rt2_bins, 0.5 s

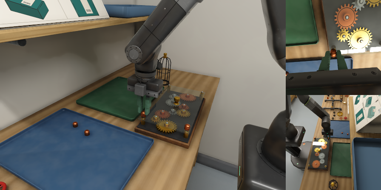R 497 -30 82, 1 0 -100, -100 0 -1, 17. Camera 263 483 428, 38 -81 -45, -90 -44 4

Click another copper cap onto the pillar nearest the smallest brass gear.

0 127 128 121 128 128 128 255
